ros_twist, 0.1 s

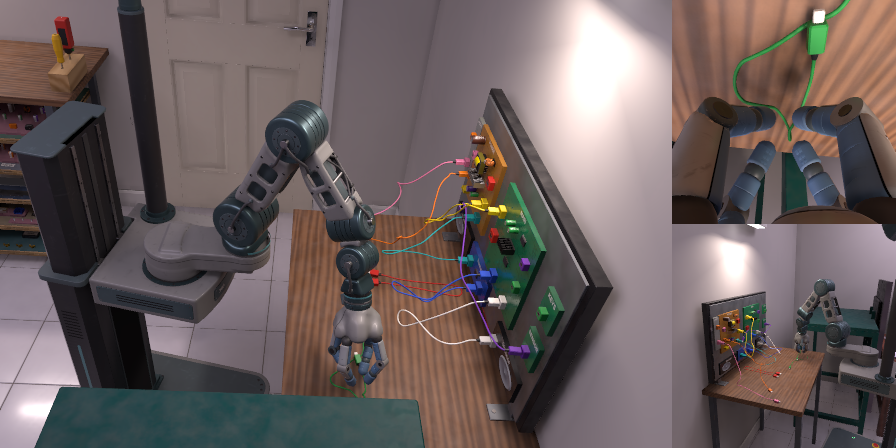R 528 -154 59, 16 -37 -92, 91 -31 29, 31, tips 0 -24 157, 24 0 158, 0 26 158, -25 0 157. Base. Camera 528 -918 1068, -9 78 -62, 98 18 9

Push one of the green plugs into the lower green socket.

twist: {linear: {x: -0.027, y: 0.032, z: 0.160}, angular: {x: 0.05, y: 0.07, z: 0.35}}
gripper: {position: 0.038}
thumb: {thumb_x: 0.000, thumb_y: 0.000, thumb_z: 0.000}
index: {index_x: 0.000, index_y: 0.000, index_z: 0.000}
middle: {middle_x: 0.000, middle_y: 0.000, middle_z: 0.000}
ring: {ring_x: 0.000, ring_y: 0.000, ring_z: 0.000}
cmd_vel: {linear: {x: 0.000, y: 0.000}, angular: {z: 0.00}}
